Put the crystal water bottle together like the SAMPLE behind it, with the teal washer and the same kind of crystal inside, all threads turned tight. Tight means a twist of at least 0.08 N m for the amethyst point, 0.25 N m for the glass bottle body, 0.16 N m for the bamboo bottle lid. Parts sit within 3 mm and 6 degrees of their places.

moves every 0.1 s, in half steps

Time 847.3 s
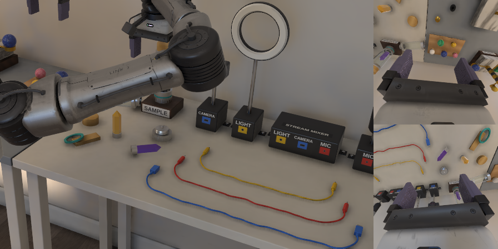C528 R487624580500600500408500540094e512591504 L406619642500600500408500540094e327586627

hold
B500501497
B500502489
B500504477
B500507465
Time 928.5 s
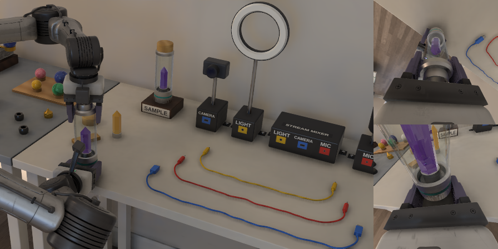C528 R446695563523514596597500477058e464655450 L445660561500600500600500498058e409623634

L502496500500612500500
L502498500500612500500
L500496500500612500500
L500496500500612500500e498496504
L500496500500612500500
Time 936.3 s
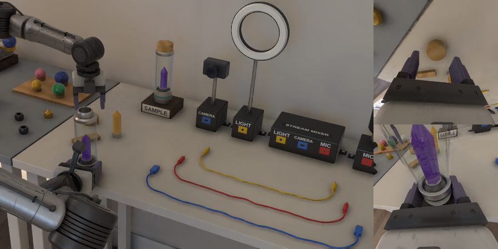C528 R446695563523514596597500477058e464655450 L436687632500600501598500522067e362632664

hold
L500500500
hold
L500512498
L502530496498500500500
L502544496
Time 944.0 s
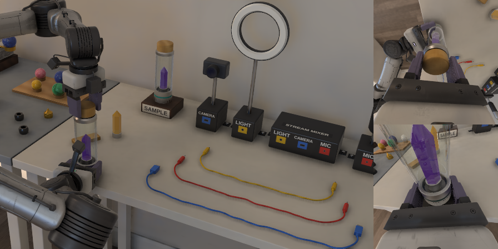C528 R446695563523514596597500477058e464654450 L446654561500600499575500566051e409618634

L500506502502610500500
L500506502502610500500
L500506502502610500500e500502500
L500506502502610500500
L500506502500610498500
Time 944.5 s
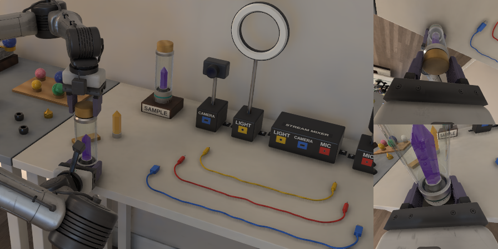C528 R446695563523514596597500477058e464654450 L446654561500600500597500475051e409619634

L500506502500610498500
L500506502500612500500
L500506502500612500500
L500506502500610498500e500502500
L500506502500610498500
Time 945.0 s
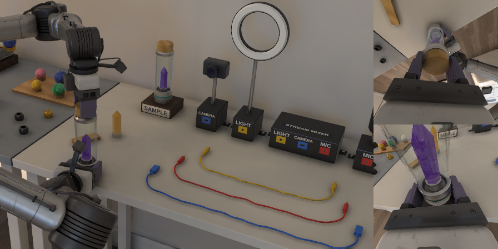C528 R446695563523514596597500477058e464655450 L446654562500600499541500409051e409621634

L500506500500610500500
L500506500502610500500
L500506500502610500500
L500506502500610500500
L500506502500602500512
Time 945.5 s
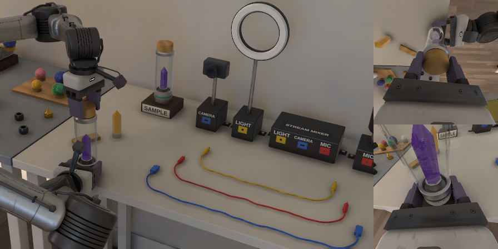C528 R446695563523513596597500477058e464655450 L446654561500600500447500415051e410622634

L500506502500566500500e500496500
L500506500500528500500
L500502500500506500500
L500498500
hold
hold
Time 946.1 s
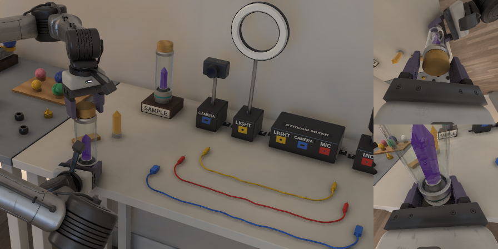C528 R446695563523514596597500477058e464655450 L446655562500600500418500442063e409622634

L500500500500454500500
L500500500500408500500
L500500500500388500500
L500500500500388500500
L500500500500388500500
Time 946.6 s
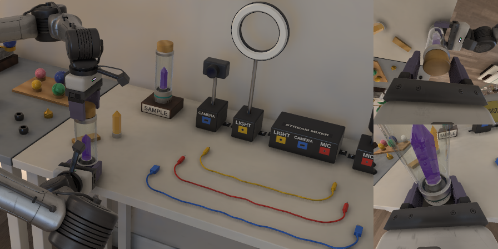C528 R446695563523514596597500477058e464655450 L446655562500600500477500403063e409622634

L500500500500386500500
L500500500500386500500e500490500
L500498500500388500500
L500498500500388500500
L500500500500386500500
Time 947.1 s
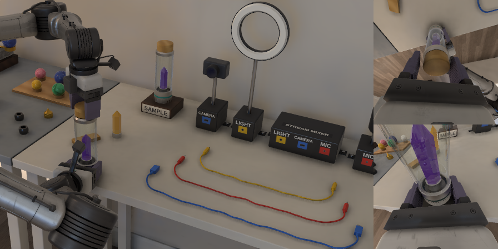C528 R446695563523514596597500477058e464655450 L446655562500600500571500430063e409620634

L500500500500386500500
L500500500500388500500e500494500
L500500500500388500500
L500500500498386500500
Re502500500 L500500500498386500500e500492500
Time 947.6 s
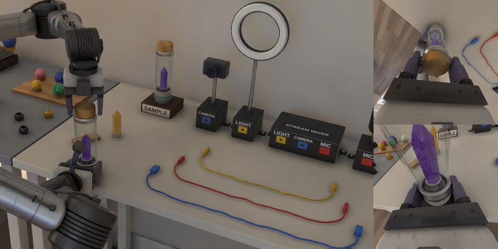C528 R446695563523514596597500477058e464654450 L446655562500600500599500514063e409619634

L500500500500386500500
L500498500500388502500
L500498498500386502500
L500500500500388500500e498490502
L500500500500388500500
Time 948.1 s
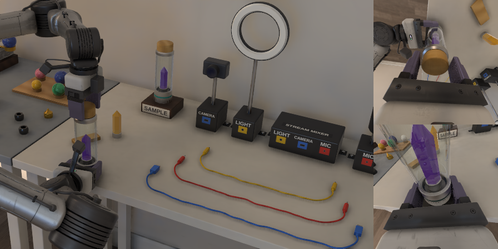C528 R446695563523514596597500477058e464655450 L446655562500600500539500592063e409617634

L500500500500386500500
L500500498500386500500
L500500500500386500500
L500498500500394500460
L500500500500432500460e498488502
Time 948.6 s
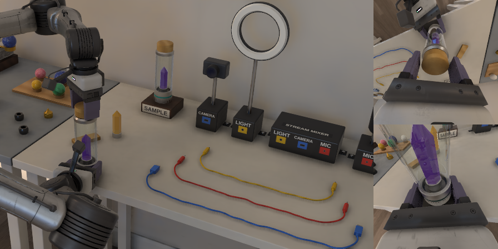C528 R446695563523514596597500477058e464655450 L446654562500600500435500576063e409616634

L500500500500474500460
hold
L500500500500500500460
L500500500500502500490
L500500500500508500490
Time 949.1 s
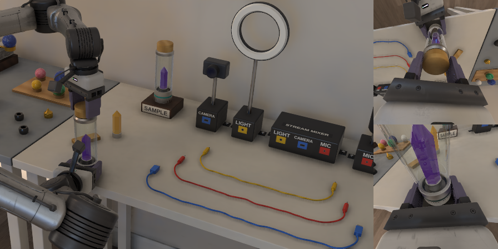C528 R446695563523514596597500477058e464655450 L446654562500600500427500568051e409614634

L500500500500546500490
L500502500500588500500
L500502500500610500500
L498502500500616500500
L498502500500616500500
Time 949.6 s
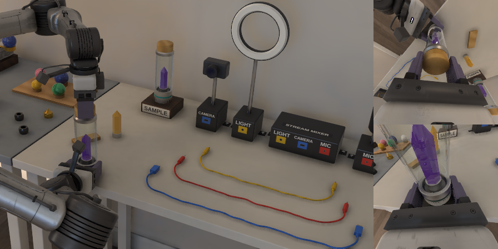C528 R446695563523514596597499477058e464655450 L446654561500600500491500600051e409617634

L500502502500614500500e500506500
L500502502500614500500
L500502502500614500500
L498502500502616500500
L500502500502616500500e502504498
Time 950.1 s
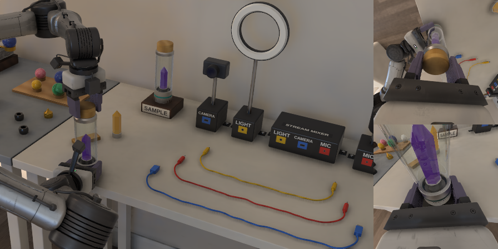C528 R446695563523514596597499477058e464654450 L446655562500600499581500559051e409619634

L500502500502616500500
L500502502500614500500
L500502502500614500500
L500502502502616500500e500502500
L500504500502616500500
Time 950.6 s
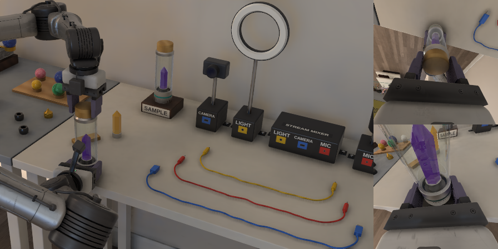C528 R446695563523514596597500477058e464654450 L446655562500600499595500470051e409620634

L500504500502614500500
L500504502502614500500
L500504502500614500500
L500504502502616500500e502498500
L500504502502616500500
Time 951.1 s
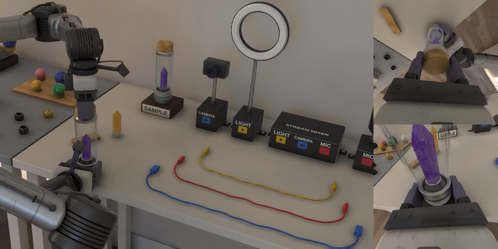C528 R446695563523514596597500476058e464655450 L446655561500600499512499401051e409621634

L500504502502616500500
L500504500502610500500
L500504500500572500500
L500504500500530500500
hold
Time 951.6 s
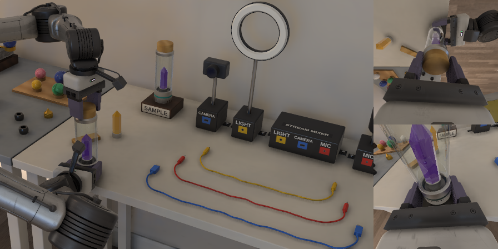C528 R446695563524514596597500476059e464655450 L446655562500600500444500417051e409622634

hold
R498498502500498500517 L500502498500502500519
hold
hold
hold
L500502500
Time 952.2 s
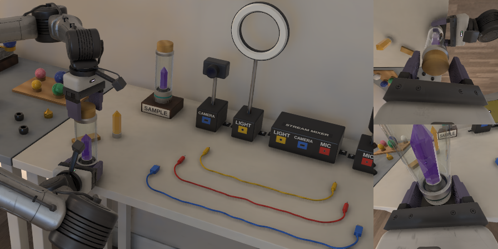C528 R446695563524514596597500476070e464655450 L446655562500600500443500418069e410622634

hold
L500500500
hold
R500502496 L500496500500500500510
R496500482 L500478500
R491496464 L500456500
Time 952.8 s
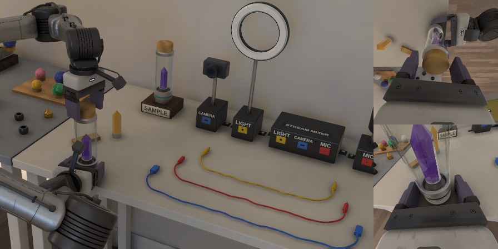C528 R446695562523514596597500476076e464655449 L446654562500600500443500418070e410621634

R487492442 L500434498e500448498
R482490428 L500424498e496424498
R482490426 L500434500e494434498
R483492432 L500454502e496462498
R487494448 L500476500
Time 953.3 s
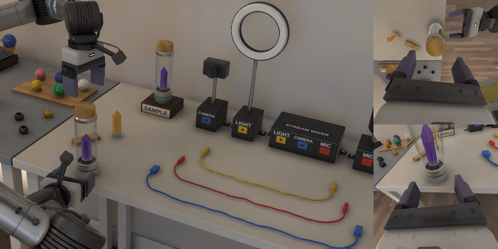C528 R442693547523514596597500476076e460652432 L446639562500600500443500418080e409608633

R491496464
R496498482
hold
hold
hold
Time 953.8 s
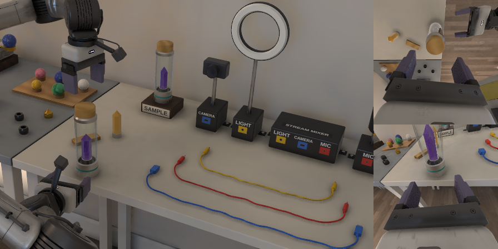C528 R440692540523514596597500476076e458651427 L446636562500600500443500418080e409607633

hold
hold
hold
hold
hold
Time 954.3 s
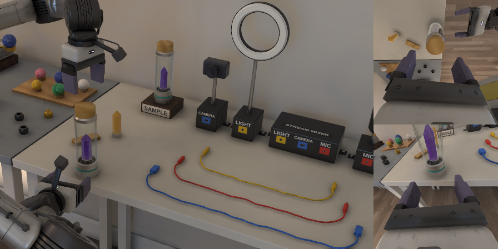C528 R440692540523514596597500476076e458651427 L446637562500600500443500418080e409607633

hold
hold
hold
hold
hold
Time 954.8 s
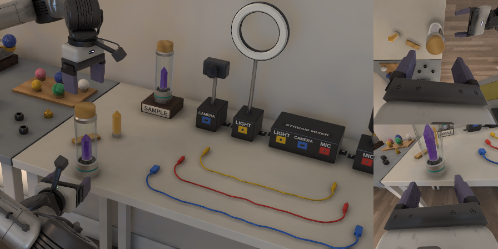C528 R440692540523514596597500476076e458651427 L446637562500600500443500418080e409607633

done
